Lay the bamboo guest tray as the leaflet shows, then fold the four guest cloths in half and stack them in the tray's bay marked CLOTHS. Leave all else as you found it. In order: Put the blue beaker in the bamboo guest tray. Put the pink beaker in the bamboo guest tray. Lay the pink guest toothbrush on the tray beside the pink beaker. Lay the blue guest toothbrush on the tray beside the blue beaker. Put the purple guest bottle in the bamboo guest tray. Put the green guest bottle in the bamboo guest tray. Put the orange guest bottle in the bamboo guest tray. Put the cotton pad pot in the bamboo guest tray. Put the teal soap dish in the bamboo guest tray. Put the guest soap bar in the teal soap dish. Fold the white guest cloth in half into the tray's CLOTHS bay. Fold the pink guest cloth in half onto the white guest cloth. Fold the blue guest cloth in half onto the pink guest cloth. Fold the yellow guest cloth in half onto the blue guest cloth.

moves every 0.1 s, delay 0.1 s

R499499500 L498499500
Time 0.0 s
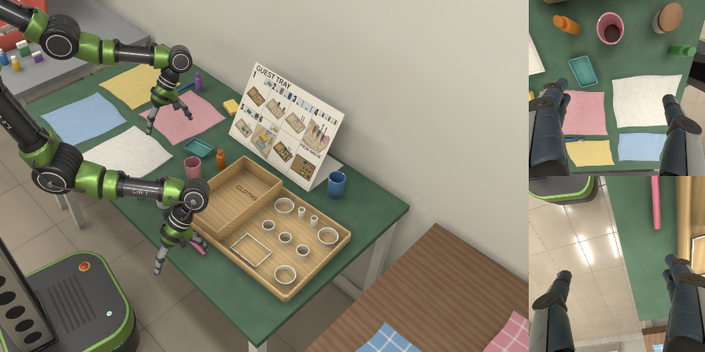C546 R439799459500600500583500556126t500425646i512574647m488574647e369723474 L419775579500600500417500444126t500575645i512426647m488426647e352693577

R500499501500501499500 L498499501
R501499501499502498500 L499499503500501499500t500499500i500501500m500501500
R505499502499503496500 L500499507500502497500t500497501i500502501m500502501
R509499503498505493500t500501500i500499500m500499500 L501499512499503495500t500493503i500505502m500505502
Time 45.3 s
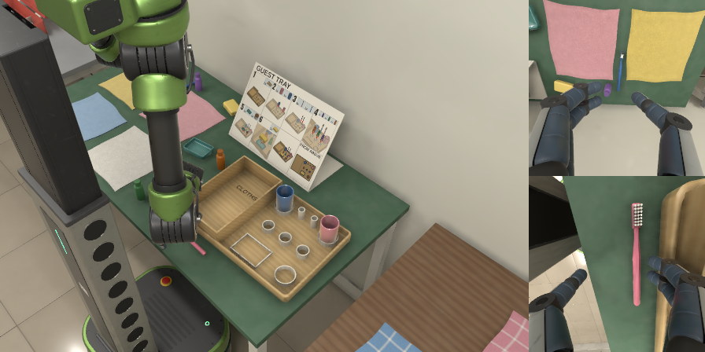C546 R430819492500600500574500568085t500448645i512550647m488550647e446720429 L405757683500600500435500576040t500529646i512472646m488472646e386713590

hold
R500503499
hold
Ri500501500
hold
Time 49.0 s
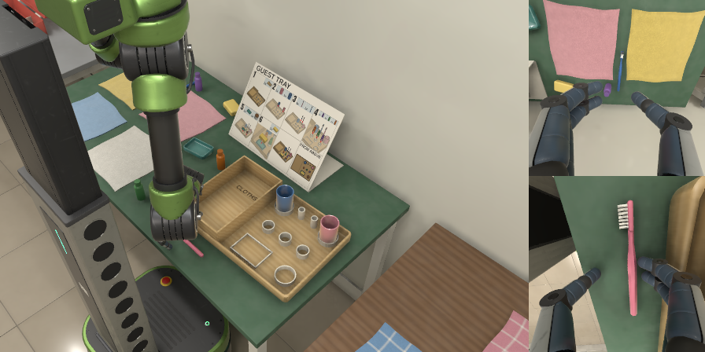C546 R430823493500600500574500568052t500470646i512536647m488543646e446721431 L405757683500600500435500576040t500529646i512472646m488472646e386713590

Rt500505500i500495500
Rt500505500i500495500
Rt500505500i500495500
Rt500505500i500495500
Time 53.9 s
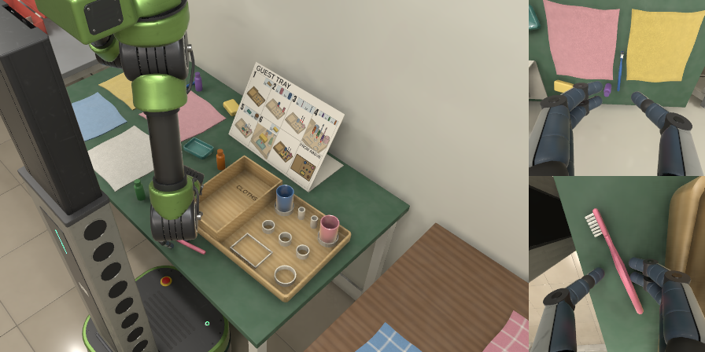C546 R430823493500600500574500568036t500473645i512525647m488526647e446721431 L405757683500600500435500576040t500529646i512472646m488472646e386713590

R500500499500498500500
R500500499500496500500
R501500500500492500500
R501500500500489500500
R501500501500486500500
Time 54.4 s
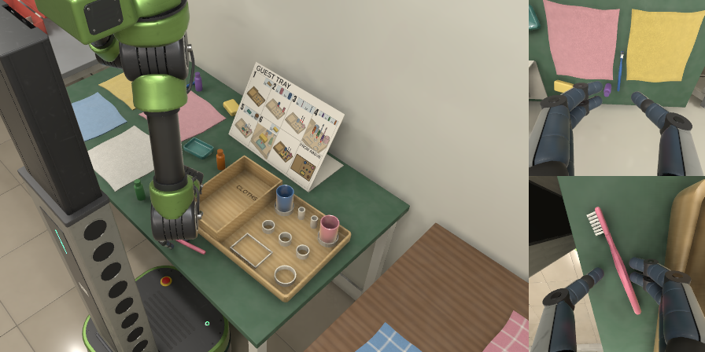C546 R430823493500600500569500573036t500473645i512526647m488526647e447722432 L405757683500600500435500576040t500529646i512472646m488472646e386713590

R502500501500484500500
R502500501500484500500
R502499501500485500500m500501500
R501499501500487500500
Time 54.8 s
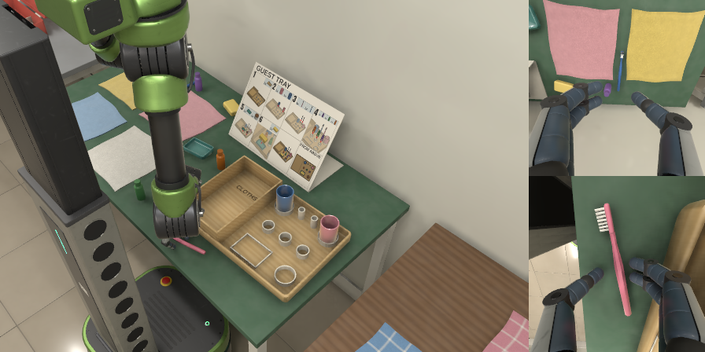C546 R431823493500600500557500582036t500473645i512526647m488525647e447722434 L405757683500600500435500576040t500529646i512472646m488472646e386713590

R501500500500491500500
R500500500500495500500
R500500499
hold
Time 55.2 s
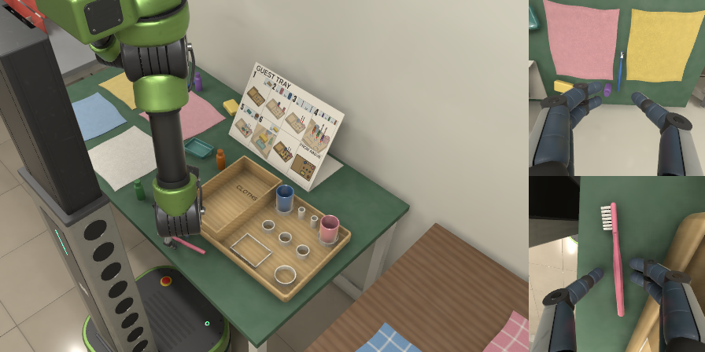C546 R431823493500600500548500588036t500473645i512526647m488526647e448723436 L405757683500600500435500576040t500529646i512472646m488472646e386713590

hold
R500499499t500502500i500499500m500499500
Rt500505499i500496499m500496499
Rt500505500i500495500m500495500
Rt500505500m500495500
Rt500504500i500496500m500496500
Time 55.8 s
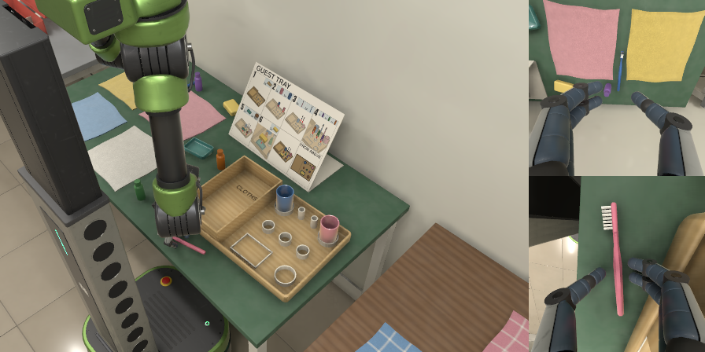C546 R431823493500600500548500588028t500477645i512522646m488523646e448723435 L405757683500600500435500576040t500529646i512472646m488472646e386713590

Rt500504500i500495500m500495500
Rt500504500m500495500
Rt500504500i500496500m500496500
Rt500504500i500495500m500495500
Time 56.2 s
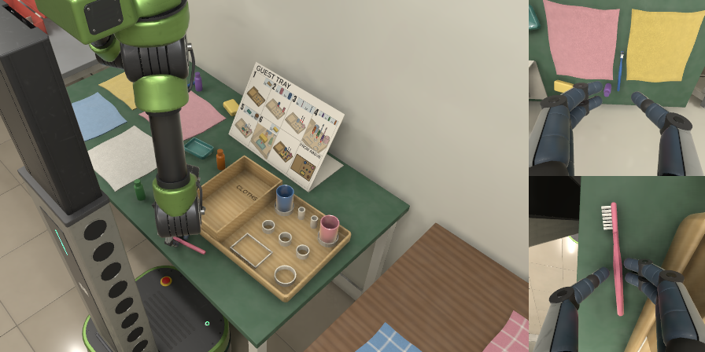C546 R431823493500600500548500588018t500482645i512517646m488517646e448723435 L405757683500600500435500576040t500529646i512472646m488472646e386713590

Rt500504500m500495500
Rt500504500i500495500m500495500
Rt500504500i500495500m500495500
Rt500502500i500495500m500495500
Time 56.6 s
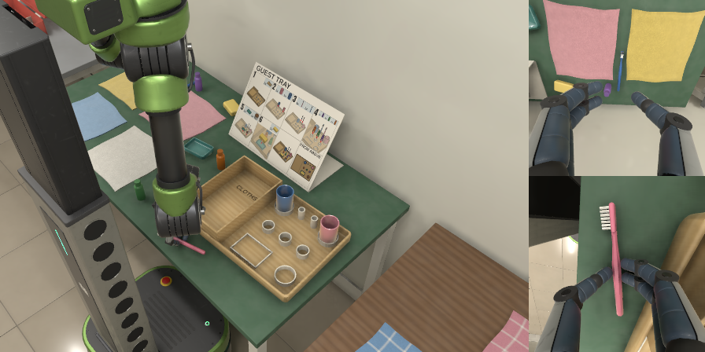C546 R431823493500600500548500588009t500486645i512512647m488512647e448723435 L405757683500600500435500576040t500529646i512472646m488472646e386713590

Rt500503499i500498499m500498499
Rt500507496i500495497m500495497
Rt500511495i500493496m500493496
Rt500510496
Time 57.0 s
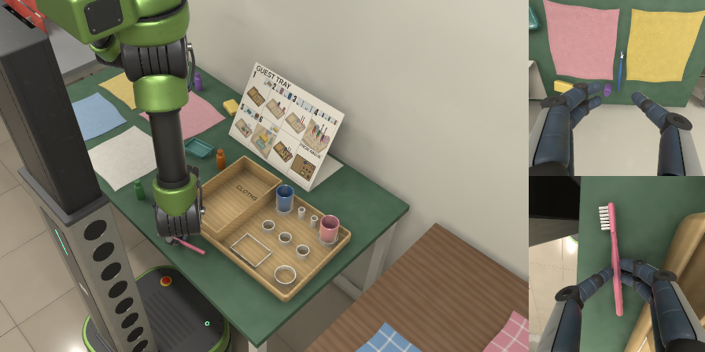C546 R431823493500600500548500588007t500488645i512511646m488511646e448723435 L405757683500600500435500576040t500529646i512472646m488472646e386713590

Rm500493497
hold
hold
R500498499
R500496499
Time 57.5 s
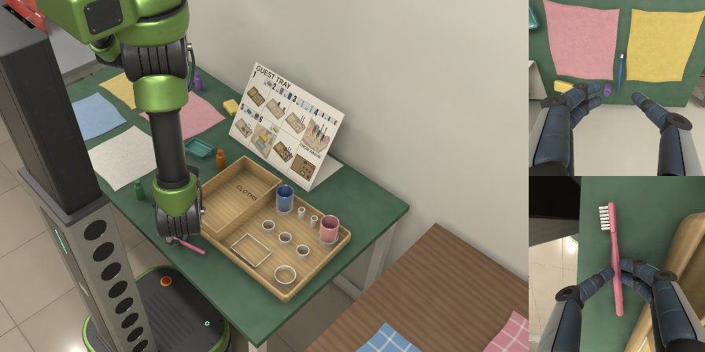C546 R431823493500600500548500588006t500488645i512511646m488511646e448723435 L405757683500600500435500576040t500529646i512472646m488472646e386713590

R500492499
R499488499
R499482499
R500476499500501500500
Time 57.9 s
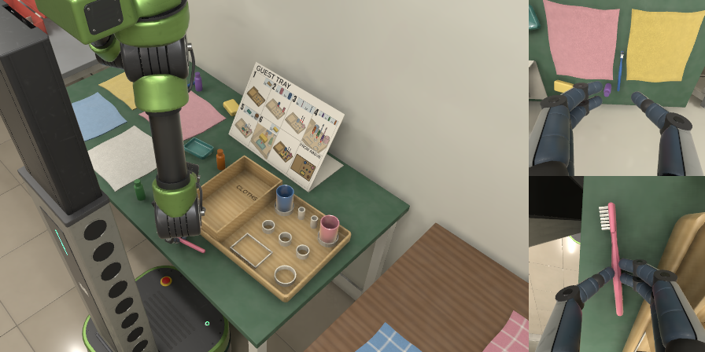C546 R431819493500600500548500588006t500488645i512511646m488511646e448722434 L405757683500600500435500576040t500529646i512472646m488472646e386713590

R500471500500502500500
R501468500501504500500
R502465502503507500500
R504464505505509500500
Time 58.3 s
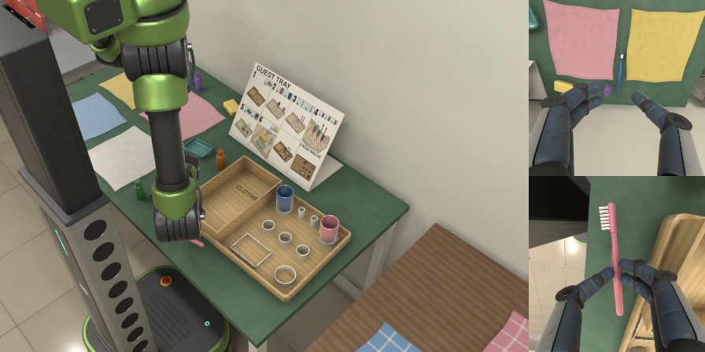C546 R431809494500600501551499586006t500488645i512511646m488511646e448720429 L405757683500600500435500576040t500529646i512472646m488472646e386713590

R507464508508511499500
R510466512511512499500
R514469516514513499500
R518472519515514498500
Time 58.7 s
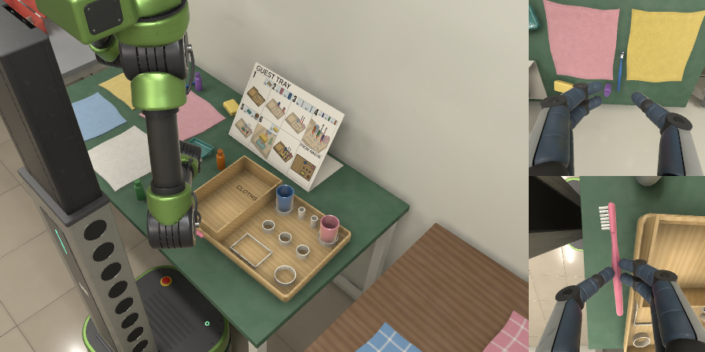C546 R434798498501599512562490578006t500488645i512511646m488511646e445717422 L405757683500600500435500576040t500529646i512472646m488472646e386713590

R524477523516514498500
R530481526516514498500
R537486529516514499500
R542489531515513498500
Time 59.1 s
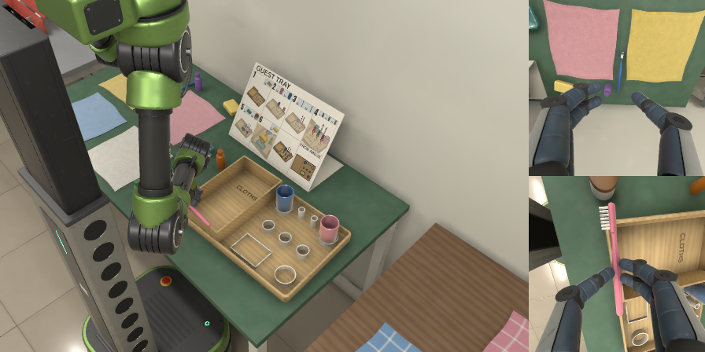C546 R444791507506596528573477564006t500488645i512511646m488511646e435716420 L405757683500600500435500576040t500529646i512472646m488472646e386713590

R545492533514513498500
R547493533514513498500
R547494534514513498500
R548494533514513498500
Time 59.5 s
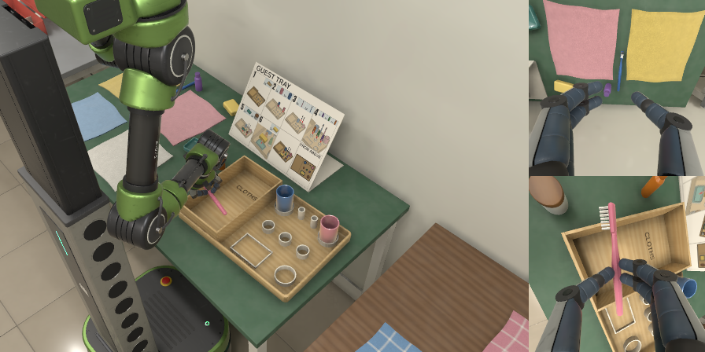C546 R459789518512590542581467548006t500488645i512511646m488511646e426718428 L405757683500600500435500576040t500529646i512472646m488472646e386713590

R548494533514513498500
R547493533515513498500
R546493530515513498500
R545492526515513498500
